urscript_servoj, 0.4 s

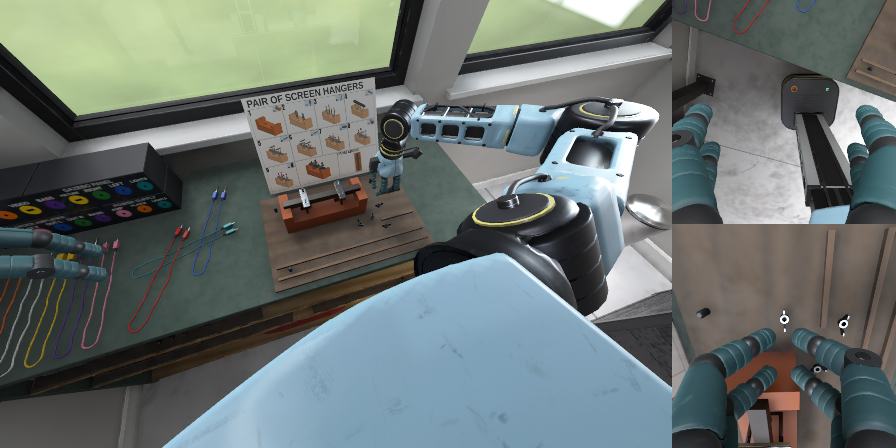R joints 41 87 -58 109 82 -75 -137, 389 -421 108, 0 0 -100, -94 35 0, 12, tips 19 -14 131, 19 14 131, -19 14 131, -19 -14 131. L joints 134 58 -105 121 -59 98 -28, 361 198 379, 0 0 -100, 0 -100 0, 112, tips 19 66 131, 19 -66 131, -19 -66 131, -19 66 131. Torso joints 746. Base. Head -36 58. Camera 108 -41 631, 42 -31 -85, -59 -81 0
servoj([0.7101, 1.5136, -1.0112, 1.9070, 1.4261, -1.3028, -2.3896]) # right
rq_move(228) # right
set_thumb([0.019, -0.014, 0.131]) # right
set_index([0.019, 0.014, 0.131]) # right
set_middle([-0.019, 0.014, 0.131]) # right
set_ring([-0.019, -0.014, 0.131]) # right
servoj([2.3349, 1.0070, -1.8352, 2.1115, -1.0290, 1.7021, -0.4832]) # left
rq_move(0) # left
set_thumb([0.019, 0.066, 0.131]) # left
set_index([0.019, -0.066, 0.131]) # left
set_middle([-0.019, -0.066, 0.131]) # left
set_ring([-0.019, 0.066, 0.131]) # left
set_torso([0.746])
set_base([0.000, 0.000, 0.0000])
set_head([-0.6324, 1.0194])

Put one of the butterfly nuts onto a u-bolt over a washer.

servoj([0.6617, 1.4701, -1.0477, 1.8628, 1.3705, -1.2278, -2.3912]) # right
set_thumb([0.019, -0.013, 0.131]) # right
set_index([0.019, 0.015, 0.130]) # right
set_middle([-0.019, 0.015, 0.130]) # right
servoj([2.3353, 1.0074, -1.8351, 2.1125, -1.0288, 1.7023, -0.4827]) # left
